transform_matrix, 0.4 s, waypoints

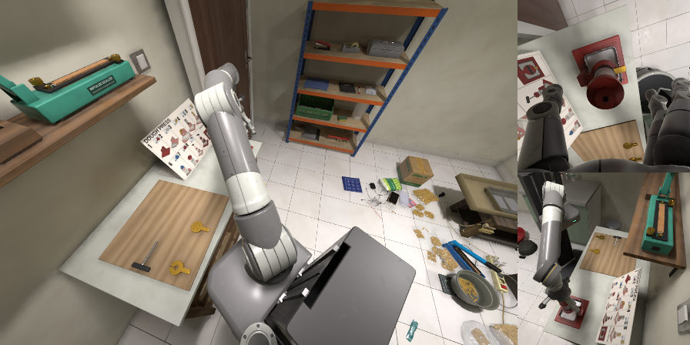R 656 -363 1013, 0 0 -100, -99 -13 0, 152, tips 0 -87 178, 30 116 164, 0 88 179, -30 118 163. Base. Camera -7 103 1628, 44 -43 -79, -71 -71 0
matrix: 0.133 -0.991 0.004 0.656 -0.991 -0.133 -0.003 -0.363 0.004 -0.004 -1.000 1.013; gripper: 0.152; thumb: 0.000 -0.087 0.178; index: 0.030 0.116 0.164; middle: 0.000 0.088 0.179; ring: -0.030 0.118 0.163
base: 0.000 0.000 0.000

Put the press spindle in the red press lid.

matrix: 0.133 -0.991 0.004 0.656 -0.991 -0.133 -0.002 -0.363 0.003 -0.004 -1.000 1.027; gripper: 0.137; thumb: 0.000 -0.081 0.176; index: 0.030 0.125 0.157; middle: 0.000 0.078 0.178; ring: -0.030 0.124 0.158
base: 0.001 0.000 0.000
